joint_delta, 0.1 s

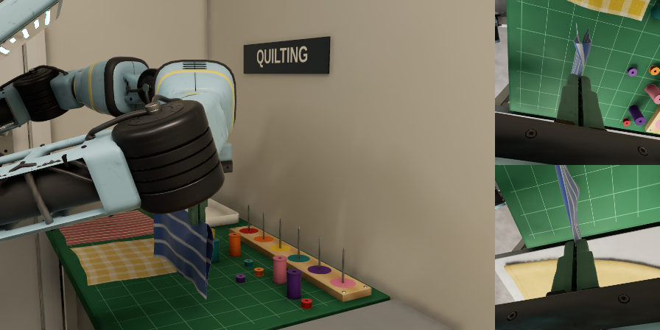R joints 144 46 -90 104 106 -100 -22, 503 -226 187, 0 0 -100, 99 -14 0, 2. L joints 148 -2 -98 68 -66 91 -31, 531 -66 186, 0 0 -100, 99 -16 0, 2. Torso joints 278. Base. Camera 70 -943 418, 59 79 -17, 80 -60 0

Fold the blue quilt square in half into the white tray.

R500500500499500499500498 L500500500499500500500498 B500500500
